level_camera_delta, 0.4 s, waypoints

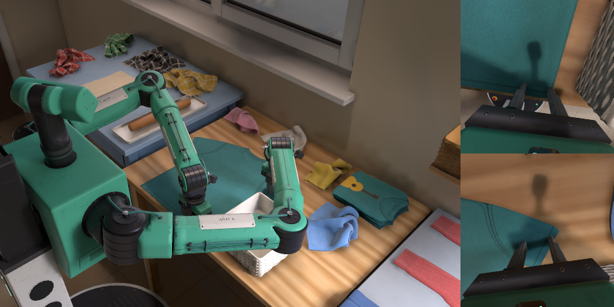R 160 1099 1151, 0 100 0, 69 0 -72, 44. L -113 1100 1005, -1 100 0, 68 1 -74, 44. Base. Camera 1114, 0 62 78, 100 0 0

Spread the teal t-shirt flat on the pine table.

R499505500500500500499 L500503501500499500500
